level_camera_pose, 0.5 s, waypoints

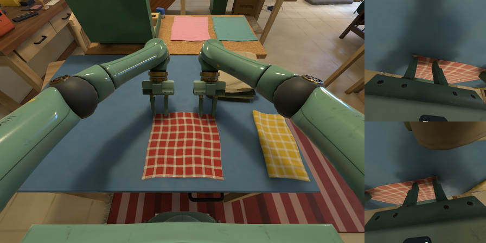R 96 440 336, -1 81 -59, 100 1 -1, 36. L -87 440 338, -1 81 -58, 100 0 -2, 36. Base. Head 0 57. Camera 1237, 0 83 56, 100 0 0
R524610334499581441600501499036 L478610335499581442600500498036 B500500500 E500500

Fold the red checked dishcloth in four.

R524611334499581441600500500033 L479611334499581441600501499033
